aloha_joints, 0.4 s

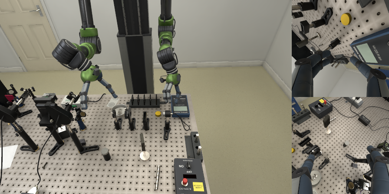R joints -5 17 100 44 -110 52, 616 -73 251, 52 27 -81, 70 -68 22, 126, tips 0 -75 146, 12 74 147, -12 74 147. L joints -2 -18 115 -22 -84 -31, 469 247 109, 71 -5 -70, -51 64 -57, 48, tips 0 33 146, 12 -32 147, -12 -32 147. Torso joints 829. Camera 1166 188 751, -75 -9 -66, -6 100 -6
[-0.027, -0.316, 2.008, -0.388, -1.473, -0.534, 0.38, 0.000, 0.033, 0.146, 0.012, -0.032, 0.147, -0.012, -0.032, 0.147, -0.083, 0.303, 1.746, 0.762, -1.926, 0.909, 1.00, 0.000, -0.075, 0.146, 0.012, 0.074, 0.147, -0.012, 0.074, 0.147, 0.829]

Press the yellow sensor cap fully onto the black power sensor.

[-0.254, -0.262, 1.897, -0.627, -1.445, -0.808, 0.39, 0.000, 0.033, 0.146, 0.012, -0.032, 0.147, -0.012, -0.032, 0.147, -0.083, 0.303, 1.746, 0.762, -1.926, 0.909, 1.00, 0.000, -0.075, 0.146, 0.012, 0.074, 0.147, -0.012, 0.074, 0.147, 0.829]
